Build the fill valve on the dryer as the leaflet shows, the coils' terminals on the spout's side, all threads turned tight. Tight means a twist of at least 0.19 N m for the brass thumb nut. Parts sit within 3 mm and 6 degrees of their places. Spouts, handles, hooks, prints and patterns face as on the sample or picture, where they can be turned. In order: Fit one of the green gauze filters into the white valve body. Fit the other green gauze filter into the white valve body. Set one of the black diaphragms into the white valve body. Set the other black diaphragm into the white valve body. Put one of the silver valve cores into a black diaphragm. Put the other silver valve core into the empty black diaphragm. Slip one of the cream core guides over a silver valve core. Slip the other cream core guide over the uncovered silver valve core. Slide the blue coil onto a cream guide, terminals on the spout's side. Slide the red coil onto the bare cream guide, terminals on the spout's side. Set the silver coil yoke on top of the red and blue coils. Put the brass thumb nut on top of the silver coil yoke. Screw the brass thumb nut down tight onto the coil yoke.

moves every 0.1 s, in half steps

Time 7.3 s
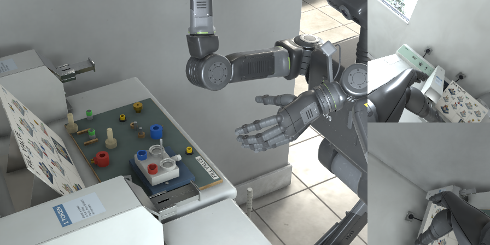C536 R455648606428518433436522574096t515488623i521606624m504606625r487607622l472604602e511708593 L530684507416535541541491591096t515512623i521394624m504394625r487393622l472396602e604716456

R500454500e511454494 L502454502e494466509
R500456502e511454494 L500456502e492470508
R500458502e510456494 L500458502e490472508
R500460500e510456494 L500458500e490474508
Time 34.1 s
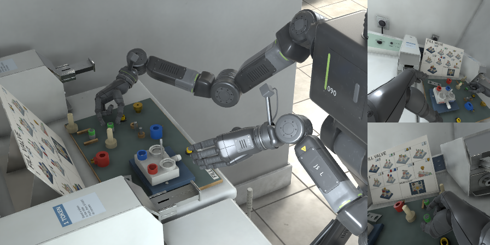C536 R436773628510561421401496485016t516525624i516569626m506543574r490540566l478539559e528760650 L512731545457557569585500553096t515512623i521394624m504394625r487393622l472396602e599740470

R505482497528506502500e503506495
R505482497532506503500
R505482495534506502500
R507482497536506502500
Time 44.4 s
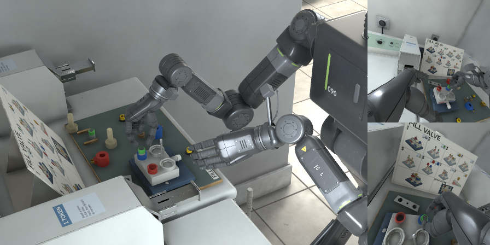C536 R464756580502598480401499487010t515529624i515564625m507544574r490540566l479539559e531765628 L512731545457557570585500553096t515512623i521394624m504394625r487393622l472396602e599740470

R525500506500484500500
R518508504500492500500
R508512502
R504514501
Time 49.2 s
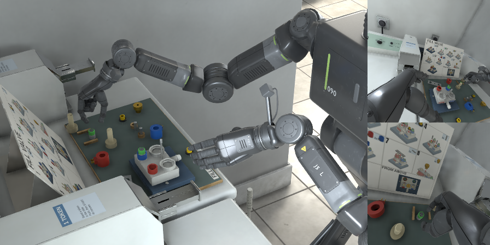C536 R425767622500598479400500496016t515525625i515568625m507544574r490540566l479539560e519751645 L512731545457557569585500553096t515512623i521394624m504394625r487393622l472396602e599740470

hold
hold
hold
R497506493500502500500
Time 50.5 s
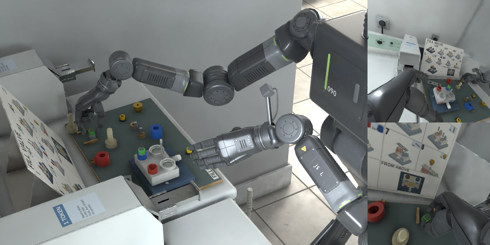C536 R422774619500598479400500497016t515525625i515568625m507544574r490540566l479539560e519752642 L512731545457557569585500553096t515512623i521394624m504394625r487393622l472396602e599740470

hold
Rt500507500i500495500
hold
R504498499t500507500i500495500
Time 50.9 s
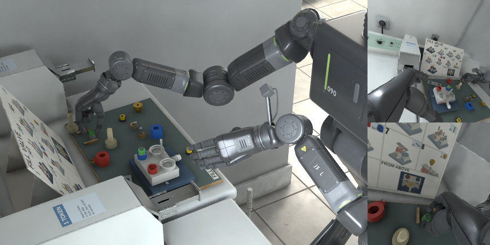C536 R422774619500598479400500497009t515530625i515565626m507544574r490540566l479539560e519752642 L512731545457557569585500553096t515512623i521394624m504394625r487393622l472396602e599740470

R504500499t500506500i500494500
Rt500506500i501494500
R502500500t500504499i500497499
Rt501508497i501493497m500500498r500500498l500500498
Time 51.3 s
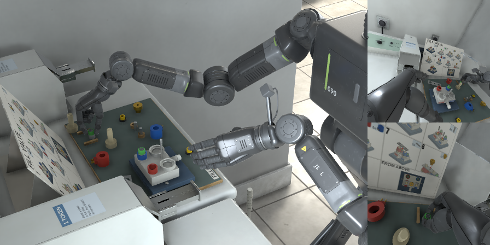C536 R422774618500598479400500497005t515532626i515562626m507544574r490540566l479539560e519752642 L512731545457557569585500553096t515512623i521394624m504394625r487393622l472396602e599740470

Rt501511495i501491496m500500497r500500497l501500497
R502490498t501511496
R502474498t501512497i502490498m500500497r500500497l501501497
R505452497t501511497m500500497r500500497
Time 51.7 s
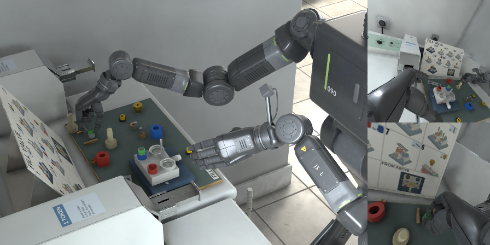C536 R422773618500598479400500497004t515534624i515562625m507544571r490540563l479539556e519752642 L511731545457557569585500553096t515512623i521394624m504394625r487393622l472396602e599740470

R510432492500498500500i502489497m500500497l500500498
R521420478500496500500m500500497r500500497l500500498
R537424461500494500500
R553440444500494500500m500500497r500501497l500501498
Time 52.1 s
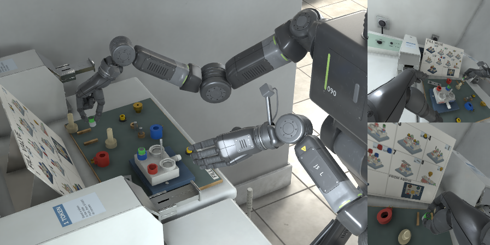C536 R426759614501598479400499495004t515534624i516562626m507544567r490540559l479540554e517749641 L512731545457557569585500553096t515512623i521394624m504394625r487393622l472396602e599740470

R565460430500494498500
R573474422500494498500t502511497m500500497l500501498
R575480420500492500500r499501498
R576484418500492500500
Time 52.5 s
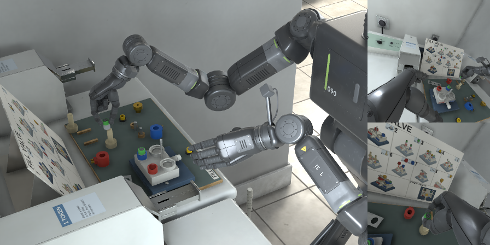C536 R439753600502598480400500490004t515534624i516562626m507544564r490541557l479541552e520754635 L512731545457557569585500553096t515512623i521394624m504394625r487393622l472396602e599740470

R576486418500494500500m500501499r499501499l500501499
R576486418500494500500
R575486420500494500500r500502499
R575486420500492498500
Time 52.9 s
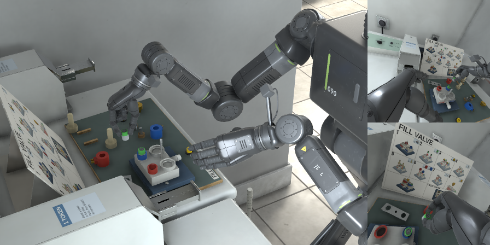C536 R454750583502598480401499486005t515534624i516562626m507545563r490542556l478542551e524758628 L512731545457557569585500553096t515512623i521394624m504394625r487393622l472396602e599740470

R575486420498492498500e510506465
R570496425498494500500e509506479
R561516436500494500500e514514491
R545532455e512514509
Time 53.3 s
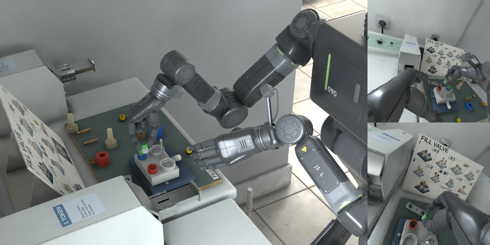C536 R468750568503598480402499481005t515534624i516562626m507545563r490543555l478542551e526760623 L512731545457557570585500553096t515512623i521394624m504394625r487393622l472396602e599740470

R524536477e510512521
R508526493498498500500
R502514500
hold
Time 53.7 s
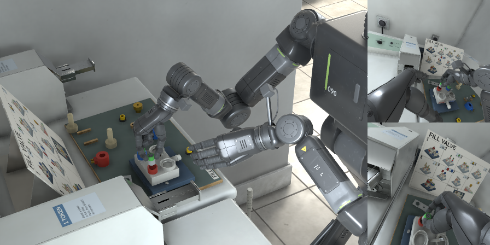C536 R471756564504598480402499480005t515534624i516562626m507545563r490543555l478542551e528762626 L512731545457557570585500553096t515512623i521394624m504394625r487393622l472396602e599740470

hold
R502498500
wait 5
R502498502
hold
hold
R502498502
hold
hold
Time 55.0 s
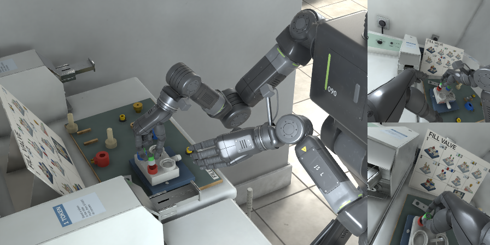C536 R471756565504598480402500480005t515534624i516562626m507545563r490543555l478542551e528762626 L512731545457557569585500553096t515512623i521394624m504394625r487393622l472396602e599740470

R504504501
R504512501498500500500
R503516503
R502514502
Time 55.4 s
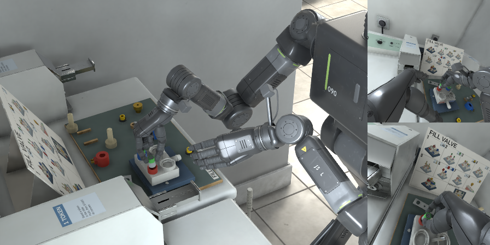C536 R471759565504598479402500480005t515534624i516562626m507545563r490543555l478542551e530764627 L512731545457557570585500553096t515512623i521394624m504394625r487393622l472396602e599740470

R502512500
R502512500
R502510500
R502508502
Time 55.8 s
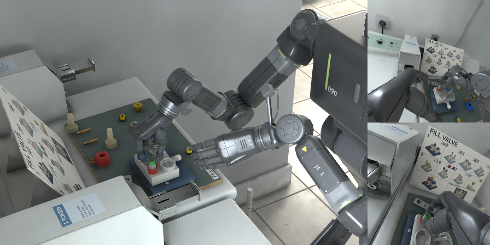C536 R471760565504598478402499480005t516534625i516561625m507545563r490543555l478542551e531765627 L512731545456557570585500553096t515512623i521394624m504394625r487393622l472396602e599740470

hold
hold
R502506502t503521493i503480493m500499501r500499502l500499501
R502508502t505534484i506468484
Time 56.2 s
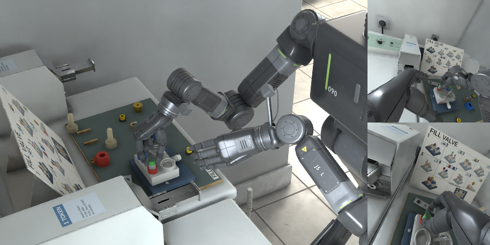C536 R471761565504598478402499480004t516534624i516561625m507545563r490543556l478542551e531765627 L512731545457557570585500553096t515512623i521394624m504394625r487393622l472396602e599740470

R502514502t506541478i508461478r500500501
R502520502i508461477m499501500l501500500
R502526502r500501499
R502528502m500501499
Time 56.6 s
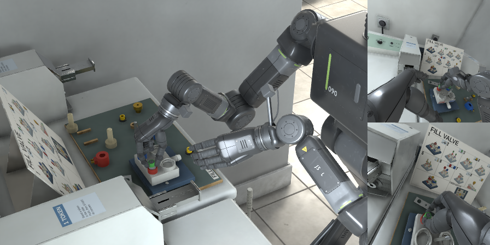C536 R471762565503598478402499480002t518536624i515561625m506545564r490543557l478541551e532766628 L512731545456557570585500553096t515512623i521394624m504394625r487393622l472396602e599740470

R501528504t504539478
R501526504
R502526502502500498500
hold
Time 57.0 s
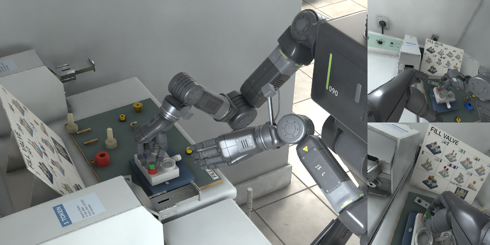C536 R471763565502597477402497480003t518536624i515561625m507545563r490543557l478541551e533766629 L512731545456557570585501553096t515512623i521394624m504394625r487393622l472396602e599740470

hold
R500524502t502531485i506469485
R500522502t500511497i502489497
R500512502t500499500i500501500
R500502502t500499500
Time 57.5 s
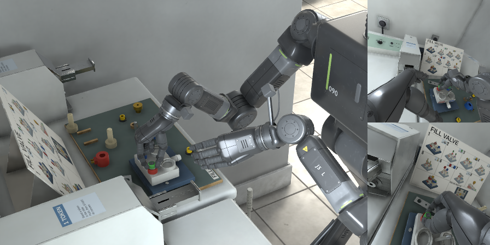C536 R471763565502597478402498480004t518534624i516562625m507545563r490543556l478541551e532766629 L512731545456557569585500553096t515512623i521394624m504394625r487393622l472396602e599740470

R500494502t499498500i499502500
R502486502t499498500
Rt499494500i500506500m500500502r500499501l500499501
Rt498493500i500505500m500501504r500499502l500499504
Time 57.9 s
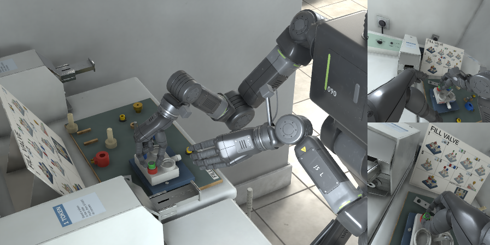C536 R471762565504598479402499480010t518531624i515565625m507545563r490543557l478541551e531765628 L511731545457557570585500553096t515512623i521394624m504394625r487393622l472396602e599740470

R502496500t498495500i500503500m500499505r500497504l500499503
Rt498498500i500499500m499500506r500498506l501499506
Rt499500500i500499500r500500504
Rm500500502r500500504l501499504
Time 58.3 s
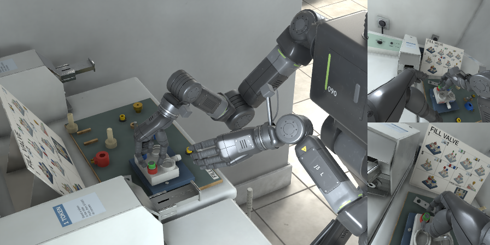C536 R471762565504598479402499480016t516526624i515568625m506545570r490540563l479539557e531765628 L512731545457557569585500553096t515512623i521394624m504394625r487393622l472396602e599740470

R502496500t500501500m500499505r500500503l500500502
R502488500500496500500t500505499i501495499m500498503
R504478501500490500500t500501500i500499500m500499503
R505470503500480500500t500504499i500496499
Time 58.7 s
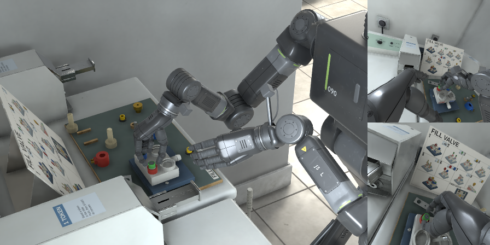C536 R471760565504598479403499477011t516528624i516565625m506543573r490540565l479539559e530764628 L512731545457557570585500553096t515512623i521394624m504394625r487393622l472396602e599740470

R511470507502472500500t499499500i499501500
R518478512502470500500
R524490513502474498500
R520504511500482498500
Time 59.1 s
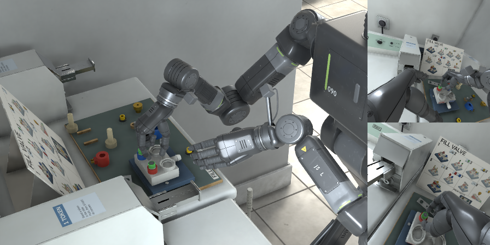C536 R474756567508598481409500459012t515528624i515566625m506543574r490540565l479539559e528763631 L512731545457557570585500553096t515512623i521394624m504394625r487393622l472396602e599740470

R513512507500490500500
R505516503500496500500
R504516501
R502516500
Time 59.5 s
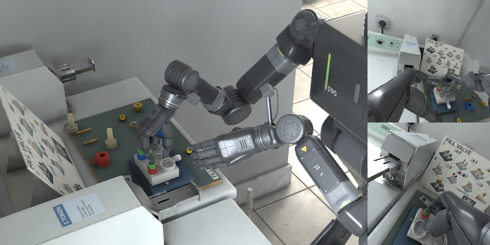C536 R476759567509598482411500455012t515528624i515566625m506543574r490540565l479539559e530764633 L512731545457557569585500553096t515512623i521394624m504394625r487393622l472396602e599740470

R502516500
R502522500i500501501
R502526500
R504526501i499503501
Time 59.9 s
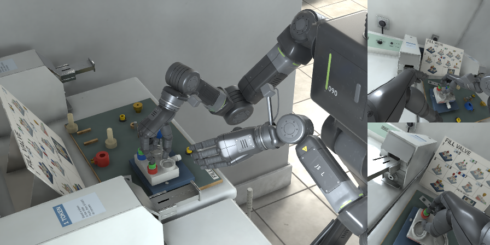C536 R475760567507598481411498455011t515528624i516563624m506543574r490540565l479539559e531765633 L512731545456557569585500553096t515512623i521394624m504394625r487393622l472396602e599740470

Ri499505502
R504526501
Ri499506502
hold
R504518501i499507502
R504504501i499508502
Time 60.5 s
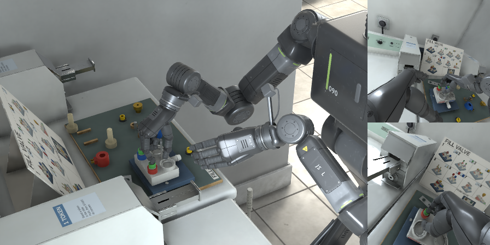C536 R476760567507598481411497455011t515528624i515564625m506543574r490540565l479539559e531765633 L512731545456557569585500553096t515512623i521394624m504394625r487393622l472396602e599740470

R502494500
R500488500
R500486500i499504501
Ri500498499
